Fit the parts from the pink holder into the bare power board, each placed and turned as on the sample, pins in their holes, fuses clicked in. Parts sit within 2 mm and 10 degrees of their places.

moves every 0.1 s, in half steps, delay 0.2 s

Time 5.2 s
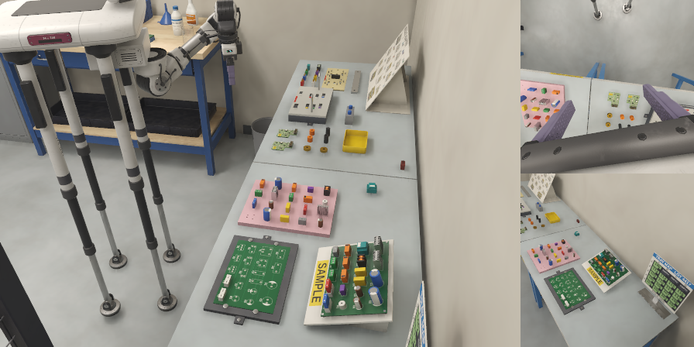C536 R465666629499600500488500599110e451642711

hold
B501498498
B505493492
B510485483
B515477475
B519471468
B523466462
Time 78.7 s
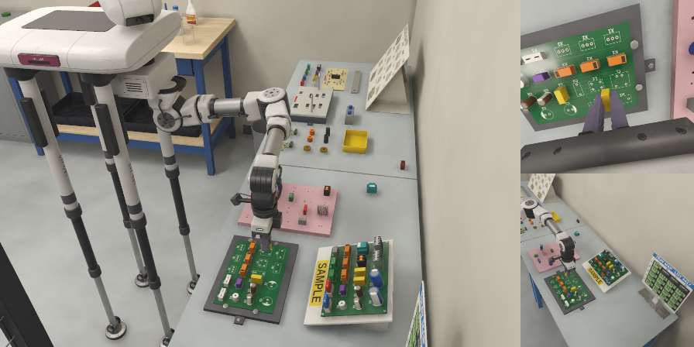C536 R492729476500600501524499597011e501663567

R490534470
R496526490
R500514500
hold
hold
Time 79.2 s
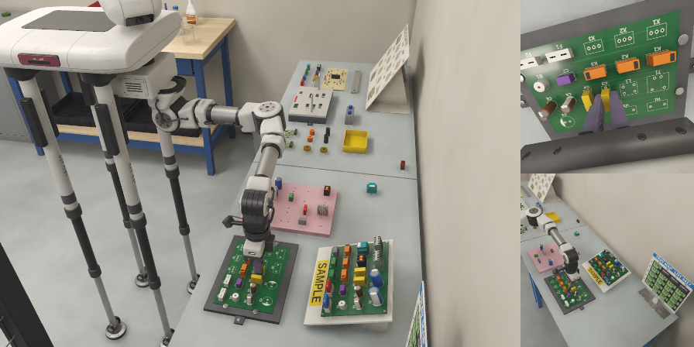C536 R488737465500600501524499597011e497668553

R500500500
hold
R500502500
R500506498
R500508498
R500510500
R500510500
hold
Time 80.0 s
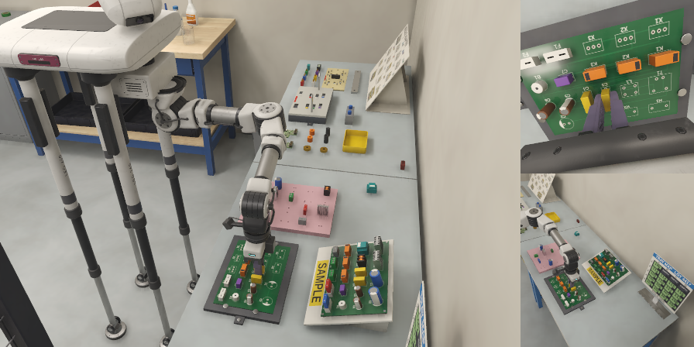C536 R488738465500600501524499597011e497669553

R500502500
hold
hold
R500502500500500500514
R500502500500500500505
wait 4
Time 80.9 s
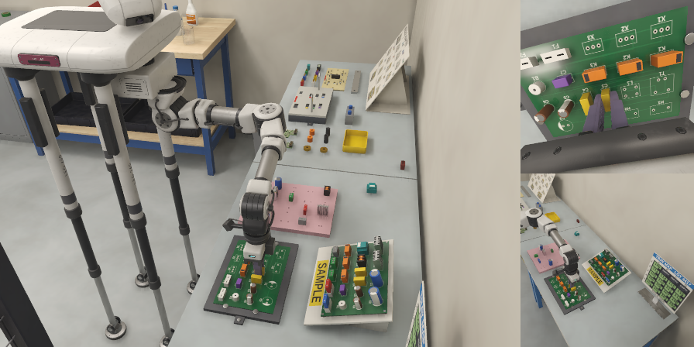C536 R488739465500600500524500597015e497669553

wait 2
R500484500
R500468500
R500452502
R502450506500498500500
R512462518500492500500
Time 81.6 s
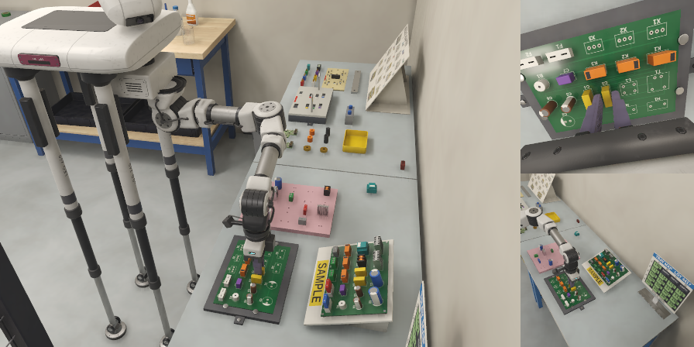C536 R488736465500600501524499597016e497668553

R526480536500482500514
R546492566500466500500
R561498590500452500500
R573500608500442500500
R577500614500438502500
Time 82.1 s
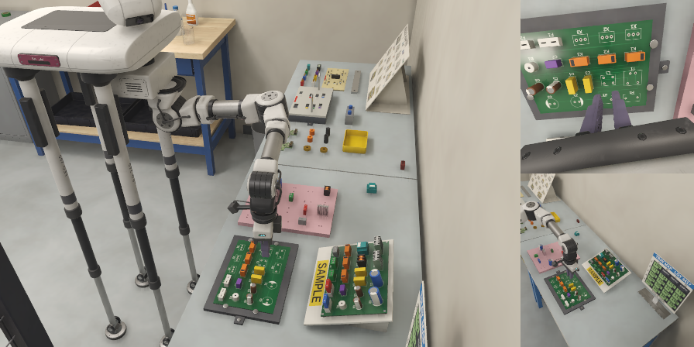C536 R494728475501600500507500600020e500663562

R577500618500438502500
R577500618502438500500
R577502618502438500500
R579500618500438500500
R579500618500440500500
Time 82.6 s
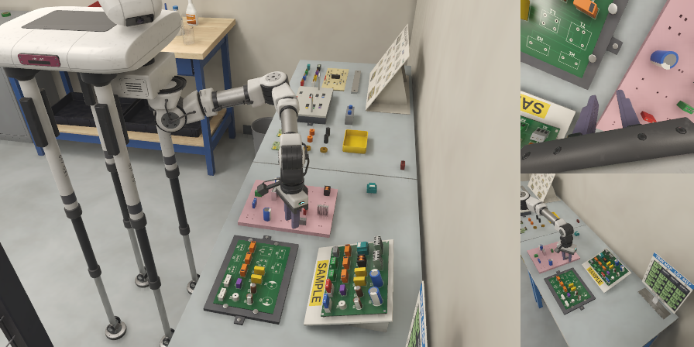C536 R512728502500600500458500591030e503660591

R579500618500440500500
R577506616502438502500
R575510612502440502500
R565516598500448500500
R554518580500458500500
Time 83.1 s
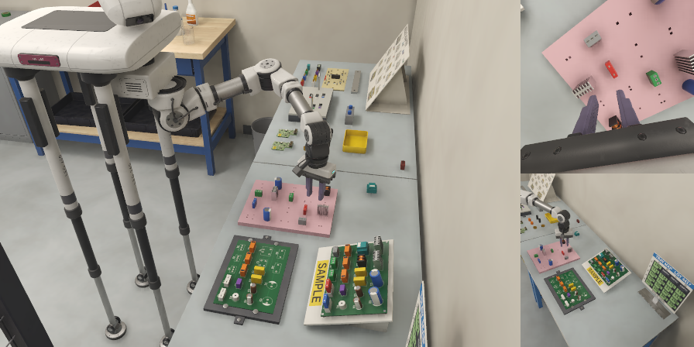C536 R534729536499600500414499550030e499659616

R536516552500472500500
R520512528500486500500
R506508510
hold
hold
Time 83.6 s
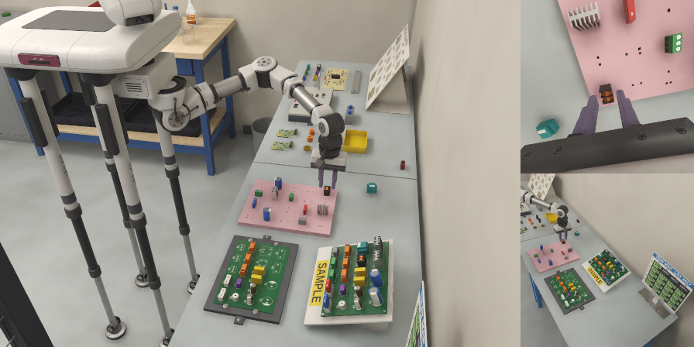C536 R543733551499600500403499525030e495660625

hold
hold
hold
R500498498
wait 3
R500516500
R500530500
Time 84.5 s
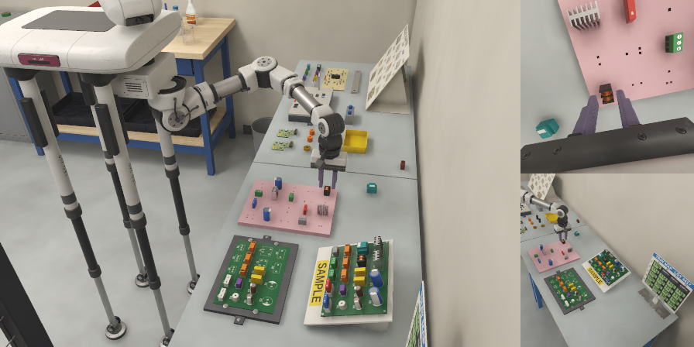C536 R543733551499600500403499525030e495660625

R500532500
R500522500500498500482
R500512500
R500506500
hold
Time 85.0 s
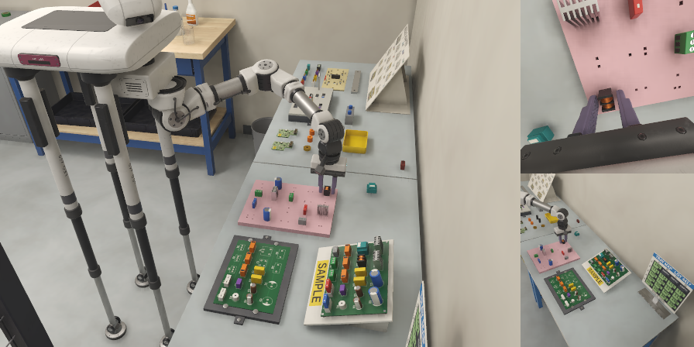C536 R543739552499600500403499524030e496663625

hold
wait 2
R500478500500502500490
R496454496
R488428482
R474422464
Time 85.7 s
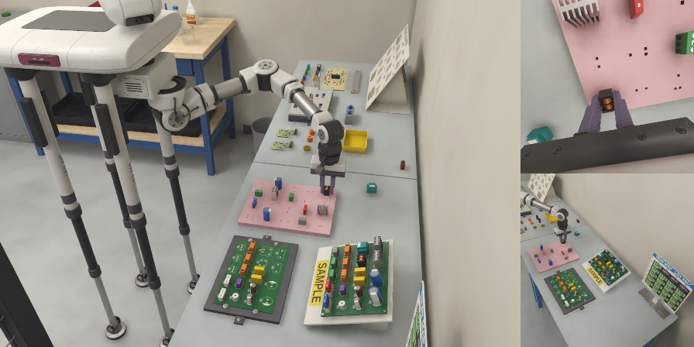C536 R543738552499600500403499525020e496663625

R454440436
R437468412
R427490396
R421496390
R419500388
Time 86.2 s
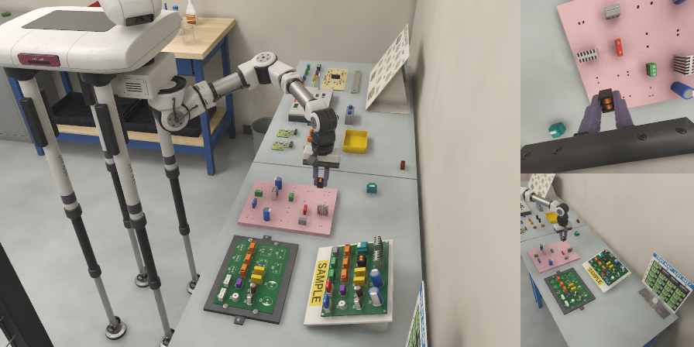C536 R535722539499600500403499525020e496654619

R417500388
R419500388
R419500386
R419500386
R421502388
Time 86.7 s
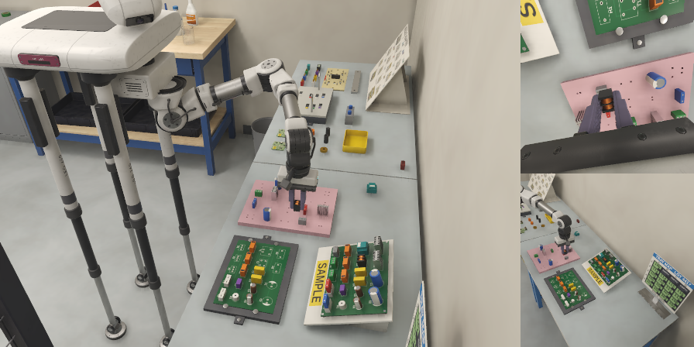C536 R514722510499600500403499525020e501652597

R423514394
R429532402
R446550424
R464560450
R482556476
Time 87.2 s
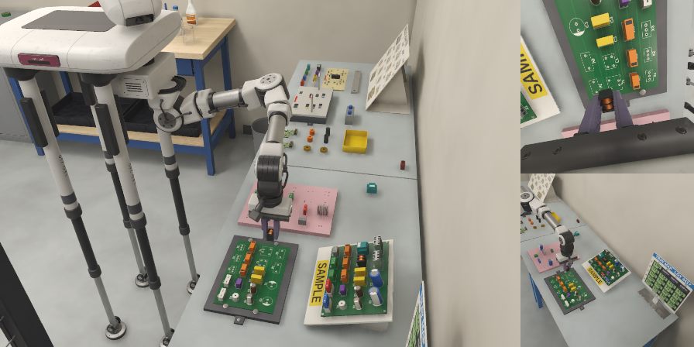C536 R496724484499600501403499525020e500654570

R494542490
R500522498
R500508500
hold
hold
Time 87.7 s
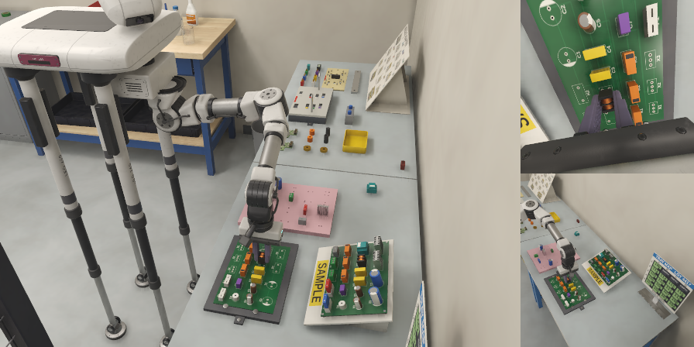C536 R490737474499600500403499525020e499661562

hold
R500502500
R500506500
R500510500
R502510500
R500508500
hold
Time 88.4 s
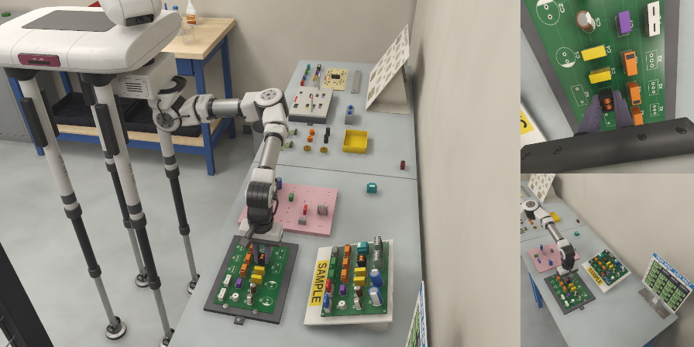C536 R490738474499600500403499525020e499661562

hold
R500500500
R500500500500500500514
R500500500500500500505
hold
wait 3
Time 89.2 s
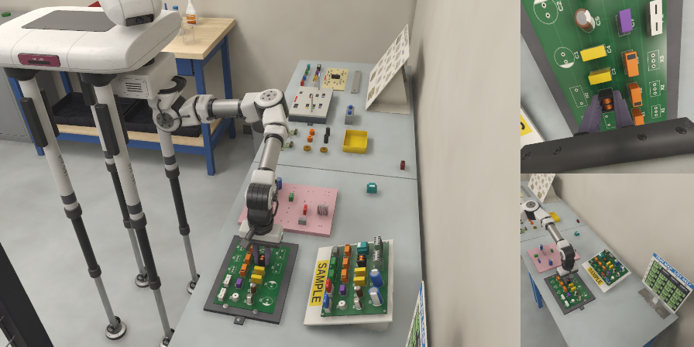C536 R490739474499600500403499525020e499662561

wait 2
R500476500
R502450500
R506426504500496500500
R514420514500492500517
R534438532500482500500
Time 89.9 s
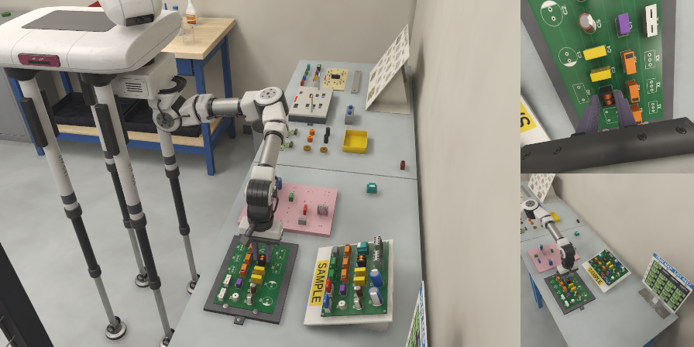C536 R490734474499600500403499525025e499659562

R558466550500472500500
R582488570500460500500
R598496585500452500500
R603500591502446500500
R605500591502446500500
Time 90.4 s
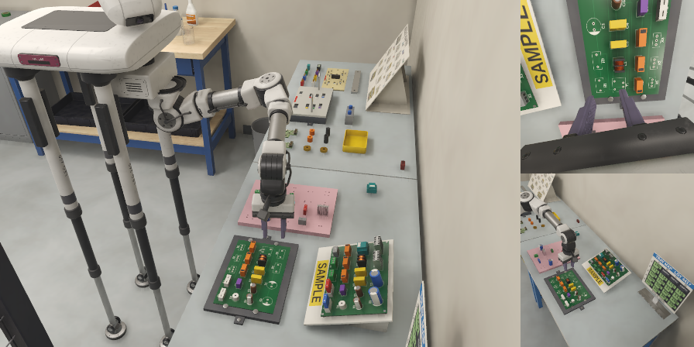C536 R499722482499600500400499510038e500652574

R605500593500446500500
R605500593500448500500
R605500593500448500500
R605500591502446500500
R605502593502446500500
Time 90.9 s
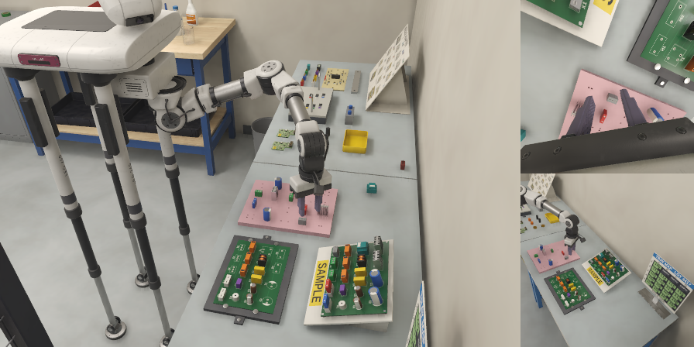C536 R528721509499600500409499458042e501651593

R605500593500448500500
R605500593500448498500
R605502593500446498500
R605514591500446500500
R603528589500448500500
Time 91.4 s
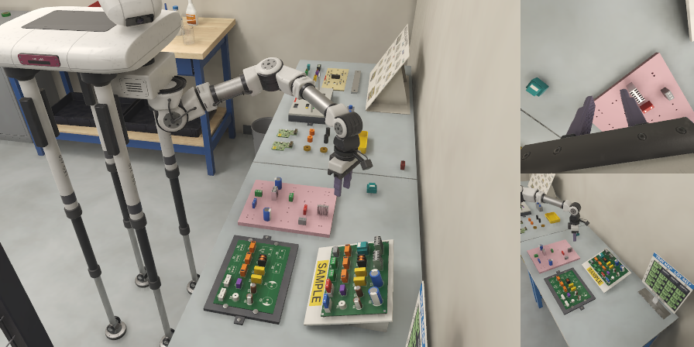C536 R555721533499600500439499421042e500653603

R590546577502456500500
R572556560502464500500
R546552538500476498500
R524538520500488498500
R510520506
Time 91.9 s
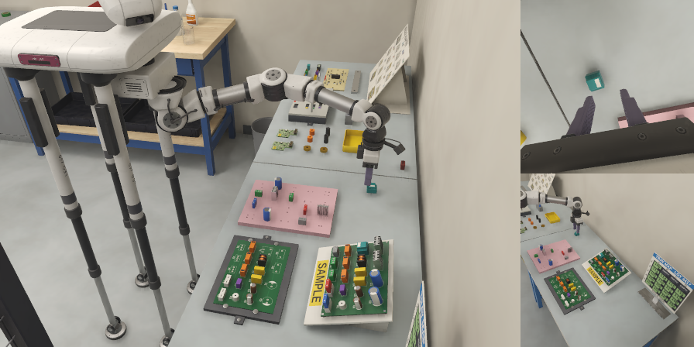C536 R577728553498600500474499403042e503663600

hold
hold
hold
R500512500500498500500
R500524498500496500500
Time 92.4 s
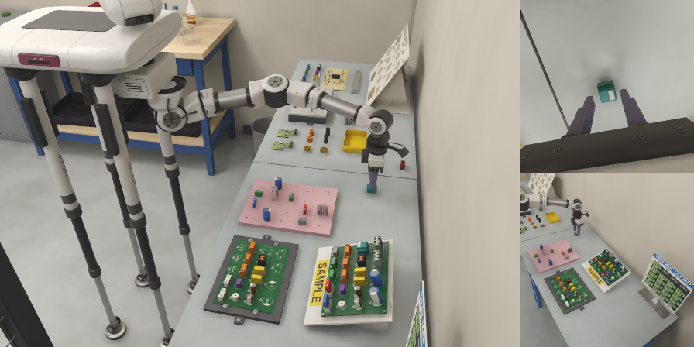C536 R582735557499600500482499402042e504666599

R500530498
R500524498500498498500
R500518500
R500512500500500500478
hold
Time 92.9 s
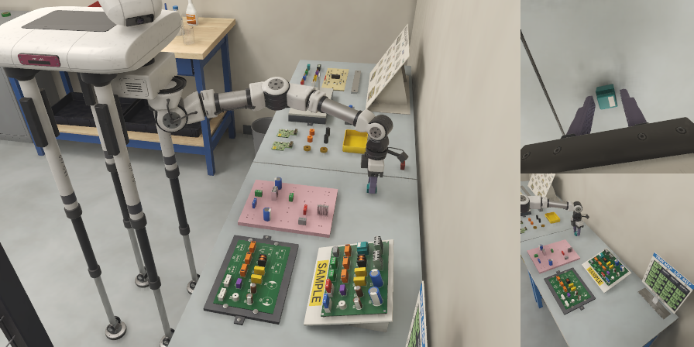C536 R582740557499600499484499401042e504669599

R500504500
hold
hold
hold
hold
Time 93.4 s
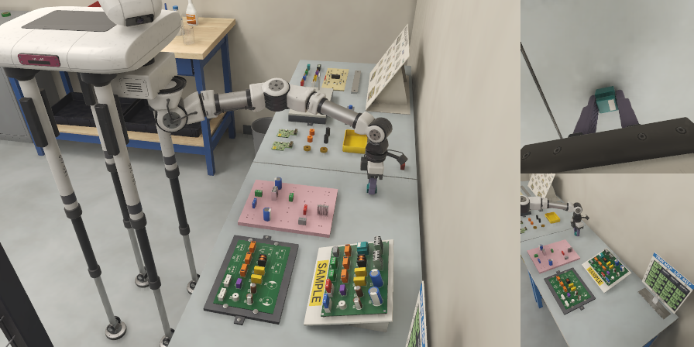C536 R582742557499600499484499401028e504670599

hold
R500480500500500500490
R496458498500502500500
R484436488500508500500
R468430476500516500500
R442446456500530500500
R420470440500542500500
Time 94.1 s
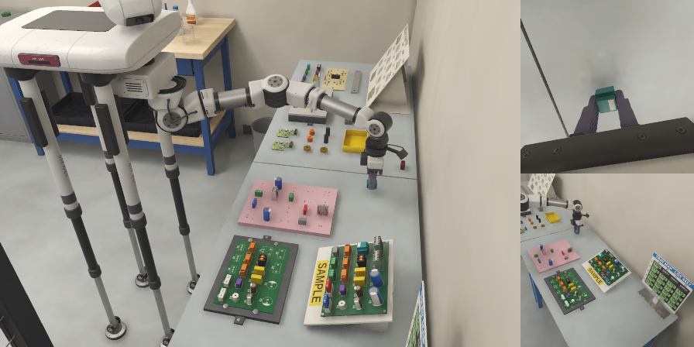C536 R581736556500600500483500401027e503666600

R406490427500550500500
R400496423500552500500
R396500421500554502500
R396500419500554502500
R396500419500556502500
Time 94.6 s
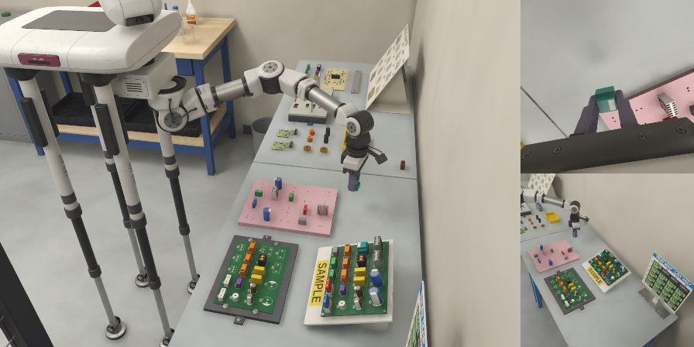C536 R561727540500600500448500415027e501656606

R396500419500556500500
R396500419500554500500
R396500419500554500500
R398500421500554502500
R398500421500554502500
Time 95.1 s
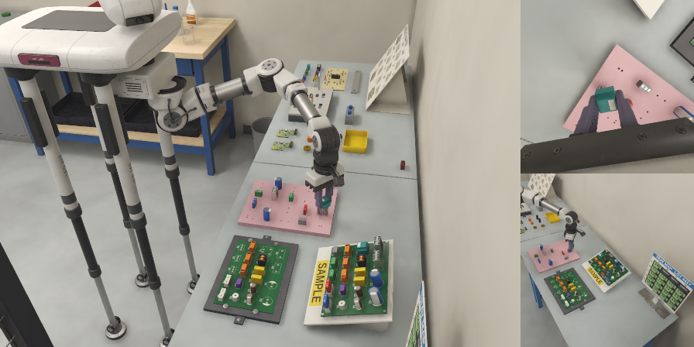C536 R537727521500600500416500446027e501653601

R398500421500554502500
R398502421498552500500
R402510425498550500500
R410522431500546500500
R430534448500536500500
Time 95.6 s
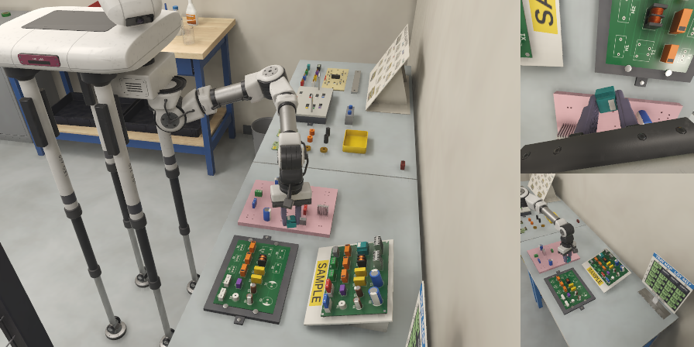C536 R511727501500600500400500491027e502654586

R454542466500524502500
R478538482500512502500
R492530494500506500500
R498516498
R500504500
